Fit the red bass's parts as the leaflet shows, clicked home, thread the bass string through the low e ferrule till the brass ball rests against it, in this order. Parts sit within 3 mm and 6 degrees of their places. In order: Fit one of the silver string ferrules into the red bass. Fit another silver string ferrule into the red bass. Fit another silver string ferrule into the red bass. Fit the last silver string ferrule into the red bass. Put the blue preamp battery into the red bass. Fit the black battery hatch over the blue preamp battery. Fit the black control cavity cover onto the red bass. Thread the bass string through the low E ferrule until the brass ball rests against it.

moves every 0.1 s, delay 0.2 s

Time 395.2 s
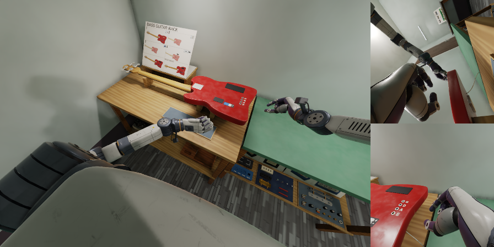C553 R609619362453574548553480582010t515529625i515565625m507544574r490540566l478539559e628543252 L532628349577508563437526573005t517468606i518439608m507456574r490460566l478461559e412623293 E526553

hold
hold
hold
hold
hold
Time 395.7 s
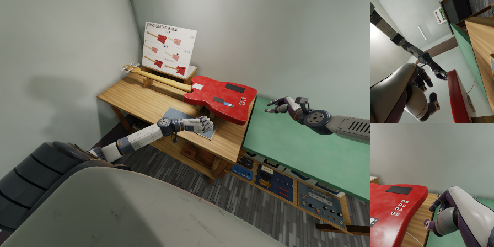C553 R609619362453574548553480582010t515529625i515565625m507544574r490540566l478539559e628543252 L532628349577508563437526573005t517468606i518439608m507456574r490460566l478461559e411623293 E526553

hold
hold
hold
hold
hold
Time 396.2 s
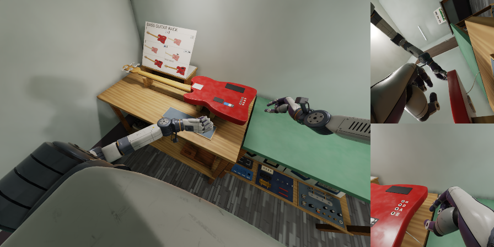C553 R609619362453574548553480582010t515529625i515565625m507544574r490540566l478539559e628543252 L532628349577508563437526573005t517468606i518439608m507456574r490460566l478461559e411623293 E526553

hold
hold
hold
hold
hold
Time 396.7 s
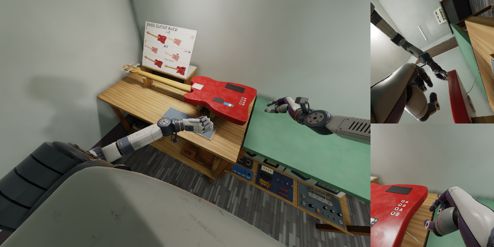C553 R609619362453574548553480582010t515529625i515565625m507544574r490540566l478539559e628543252 L532628349577508563437526573005t517468606i518439608m507456574r490460566l478461559e411623293 E526553

done
